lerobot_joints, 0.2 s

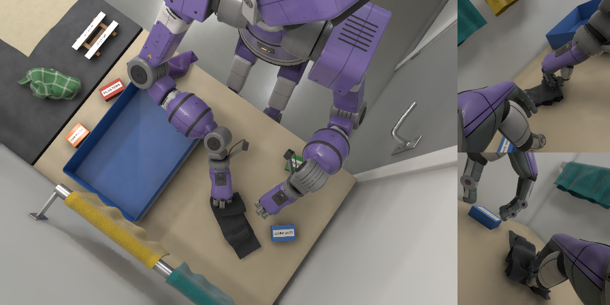R joints 58 22 -81 100 -12 -52 68, 468 83 22, 34 18 -92, 81 44 38, 0, tips 15 38 126, 22 53 127, 3 53 127, -13 48 122. L joints 18 20 3 127 32 -88 -11, 409 202 84, 0 0 -100, -91 43 0, 40, tips 15 -19 124, 21 -75 125, 4 -75 125, -12 -75 122. Torso joints 483. Base. Camera 498 108 1302, -13 -7 -99, -44 90 0
{"right_j1.pos": 57.7, "right_j2.pos": 22.2, "right_j3.pos": -80.7, "right_j4.pos": 100.3, "right_j5.pos": -11.6, "right_j6.pos": -51.8, "right_j7.pos": 67.7, "right_grip.pos": 0, "right_thumb_x.pos": 14.6, "right_thumb_y.pos": 37.9, "right_thumb_z.pos": 125.7, "right_index_x.pos": 21.5, "right_index_y.pos": 53.5, "right_index_z.pos": 126.5, "right_middle_x.pos": 3.3, "right_middle_y.pos": 52.8, "right_middle_z.pos": 126.7, "right_ring_x.pos": -12.8, "right_ring_y.pos": 47.6, "right_ring_z.pos": 121.8, "left_j1.pos": 18.4, "left_j2.pos": 20.0, "left_j3.pos": 2.5, "left_j4.pos": 126.5, "left_j5.pos": 32.2, "left_j6.pos": -87.7, "left_j7.pos": -11.1, "left_grip.pos": 42, "left_thumb_x.pos": 15.3, "left_thumb_y.pos": -19.3, "left_thumb_z.pos": 124.1, "left_index_x.pos": 21.2, "left_index_y.pos": -74.7, "left_index_z.pos": 125.0, "left_middle_x.pos": 4.2, "left_middle_y.pos": -74.6, "left_middle_z.pos": 124.8, "left_ring_x.pos": -12.3, "left_ring_y.pos": -75.0, "left_ring_z.pos": 121.7, "t1.pos": 482.7, "forward.pos": 0.0, "left.pos": 0.0, "turn_left.pos": 0.0}

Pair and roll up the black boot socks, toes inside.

{"right_j1.pos": 61.1, "right_j2.pos": 22.6, "right_j3.pos": -81.7, "right_j4.pos": 101.1, "right_j5.pos": -2.9, "right_j6.pos": -53.5, "right_j7.pos": 63.5, "right_grip.pos": 0, "right_thumb_x.pos": 19.2, "right_thumb_y.pos": 75.3, "right_thumb_z.pos": 107.9, "right_index_x.pos": 19.1, "right_index_y.pos": 32.2, "right_index_z.pos": 116.9, "right_middle_x.pos": 4.8, "right_middle_y.pos": 40.2, "right_middle_z.pos": 120.6, "right_ring_x.pos": -12.6, "right_ring_y.pos": 47.0, "right_ring_z.pos": 121.5, "left_j1.pos": 18.5, "left_j2.pos": 20.0, "left_j3.pos": 2.5, "left_j4.pos": 126.5, "left_j5.pos": 32.2, "left_j6.pos": -87.7, "left_j7.pos": -11.1, "left_grip.pos": 42, "left_thumb_x.pos": 15.2, "left_thumb_y.pos": -19.4, "left_thumb_z.pos": 124.1, "left_index_x.pos": 21.2, "left_index_y.pos": -75.4, "left_index_z.pos": 125.0, "left_middle_x.pos": 4.2, "left_middle_y.pos": -74.7, "left_middle_z.pos": 124.8, "left_ring_x.pos": -12.3, "left_ring_y.pos": -75.0, "left_ring_z.pos": 121.7, "t1.pos": 482.5, "forward.pos": -0.1, "left.pos": -0.1, "turn_left.pos": 0.0}
